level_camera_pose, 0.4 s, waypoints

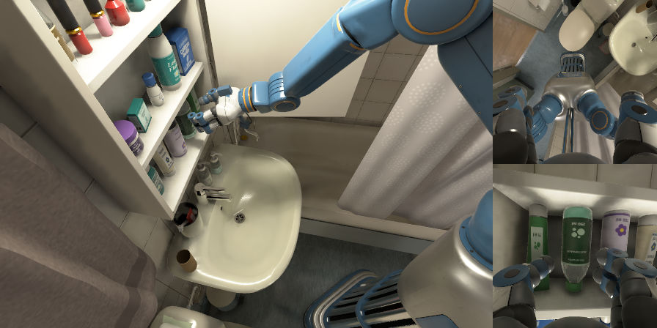R -134 420 485, -94 32 14, -14 0 -99, 52, tips 0 -38 116, 15 36 117, -15 36 117. L 283 129 -64, 0 100 0, -53 0 85, 115, tips 0 72 116, 15 -71 117, -15 -71 117. Camera 1731, -4 81 59, 100 5 0
R466605371406532514486500401052t500500500i500500500m500500500 L571532234500600500447500585115t500500500i500500500m500500500

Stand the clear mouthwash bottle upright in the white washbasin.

R457605373406532514486500401052
